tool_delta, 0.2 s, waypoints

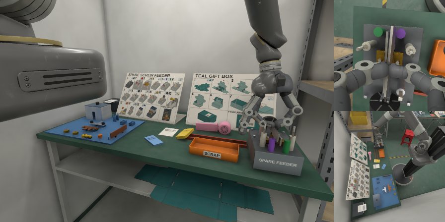R 340 203 515, 8 97 -24, -94 15 31, 0, tips 0 -12 159, 30 94 176, 0 8 160, -30 94 176. Base. Camera 1130, 0 27 96, 100 1 0

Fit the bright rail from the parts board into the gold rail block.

R500502500495500500500t500514489m500483490r500500500 B500500500
